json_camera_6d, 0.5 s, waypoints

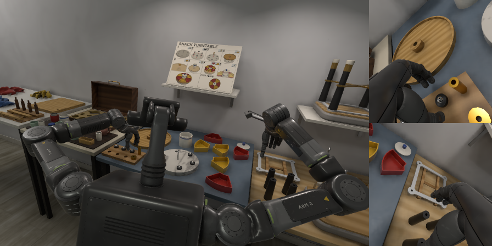R 364 120 866, -8 93 37, 55 -27 79, 96, tips 15 -12 123, 21 106 124, 4 106 125, -13 107 122, -28 104 102. L -295 127 1081, -8 93 37, -37 32 -88, 54, tips 15 -13 125, 24 -81 126, 6 -81 126, -10 -40 66, -22 -39 59. Base. Camera 594, 8 -93 -37
{"right": {"position": [0.364, 0.120, 0.866], "rotation": [-0.829, -0.268, 0.491, 0.554, -0.267, 0.789], "gripper": 0.096, "thumb": [0.015, -0.012, 0.123], "index": [0.021, 0.106, 0.124], "middle": [0.004, 0.106, 0.125], "ring": [-0.013, 0.107, 0.122], "little": [-0.028, 0.104, 0.102]}, "left": {"position": [-0.295, 0.127, 1.081], "rotation": [0.927, 0.207, -0.312, -0.365, 0.315, -0.876], "gripper": 0.054, "thumb": [0.015, -0.013, 0.125], "index": [0.024, -0.081, 0.126], "middle": [0.006, -0.081, 0.126], "ring": [-0.010, -0.040, 0.066], "little": [-0.022, -0.039, 0.059]}, "base": [0.000, 0.000, 0.000]}

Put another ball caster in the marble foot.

{"right": {"position": [0.364, 0.120, 0.866], "rotation": [-0.829, -0.268, 0.491, 0.554, -0.267, 0.789], "gripper": 0.096, "thumb": [0.015, -0.012, 0.123], "index": [0.021, 0.106, 0.124], "middle": [0.004, 0.106, 0.125], "ring": [-0.013, 0.107, 0.122], "little": [-0.028, 0.104, 0.102]}, "left": {"position": [-0.296, 0.148, 1.089], "rotation": [0.931, 0.197, -0.307, -0.357, 0.321, -0.877], "gripper": 0.043, "thumb": [0.015, -0.018, 0.124], "index": [0.024, -0.075, 0.126], "middle": [0.006, -0.074, 0.126], "ring": [-0.010, -0.040, 0.066], "little": [-0.021, -0.039, 0.059]}, "base": [0.000, 0.000, 0.000]}
